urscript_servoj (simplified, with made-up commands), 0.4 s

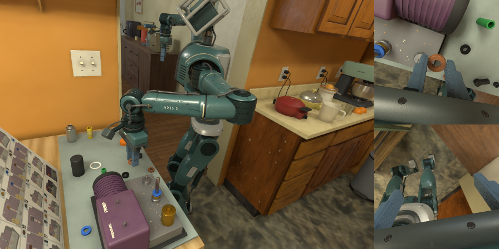R joints -1 123 35 136 -44 86 -125, 252 -243 346, 0 0 -100, 0 -100 0, 110. L joints 85 108 -89 114 90 -85 42, 272 519 156, 1 0 -100, 60 -80 0, 27. Torso joints 465. Base. Camera 157 1067 604, -8 -88 -47, -99 1 13
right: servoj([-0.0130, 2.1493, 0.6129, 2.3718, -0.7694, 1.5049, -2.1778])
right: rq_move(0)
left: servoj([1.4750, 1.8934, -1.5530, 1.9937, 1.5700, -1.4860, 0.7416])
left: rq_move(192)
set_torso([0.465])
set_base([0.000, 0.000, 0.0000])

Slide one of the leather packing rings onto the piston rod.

right: servoj([-0.0145, 2.1506, 0.6131, 2.3709, -0.7702, 1.5041, -2.1783])
left: servoj([1.4681, 2.1039, -1.4777, 1.9373, 1.6238, -1.5594, 0.3925])
left: rq_move(204)
set_base([0.000, 0.000, 0.0001])
